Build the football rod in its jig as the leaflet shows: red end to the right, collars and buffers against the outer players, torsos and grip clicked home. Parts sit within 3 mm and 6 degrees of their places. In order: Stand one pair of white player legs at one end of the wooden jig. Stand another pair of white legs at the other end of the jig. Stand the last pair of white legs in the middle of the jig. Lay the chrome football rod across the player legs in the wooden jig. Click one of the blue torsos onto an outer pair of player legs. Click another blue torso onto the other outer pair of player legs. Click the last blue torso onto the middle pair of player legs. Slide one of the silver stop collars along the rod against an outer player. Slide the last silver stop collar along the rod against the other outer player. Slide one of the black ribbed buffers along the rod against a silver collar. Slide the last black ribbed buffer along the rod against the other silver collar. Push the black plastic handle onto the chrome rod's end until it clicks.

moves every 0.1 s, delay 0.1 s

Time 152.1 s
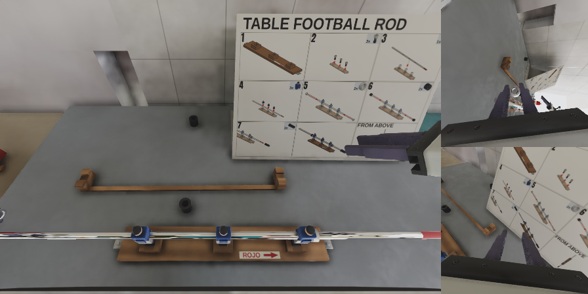C551 R581591323459571558582500557042e626573218 L373607284573538557516409539027e381576198 E500552

L482516484492492492500
L489514489494494495500
L495510493496496497500
L500507497
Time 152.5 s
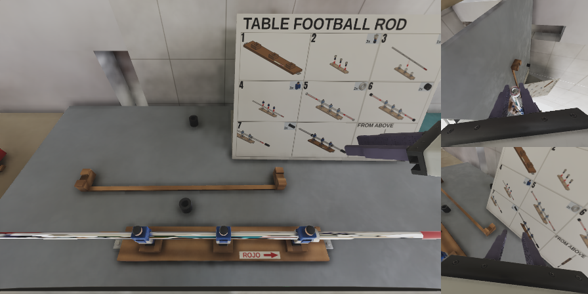C551 R581591323459571558582500557042e626573218 L366614278571536561501413549027e381576198 E500552

L503504499
hold
hold
hold
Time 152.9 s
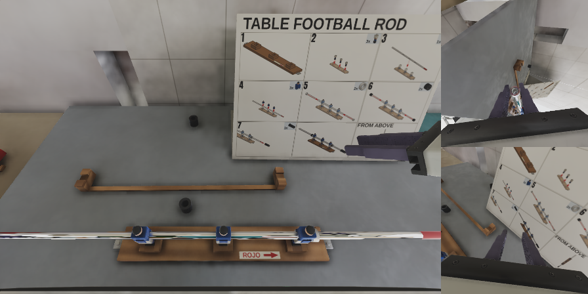C551 R581591323460571558582500557042e626573218 L367615278570536561501413550027e382576197 E500552

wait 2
L500500501500500499500
L501500501
L502499501
L504499500
L505500500
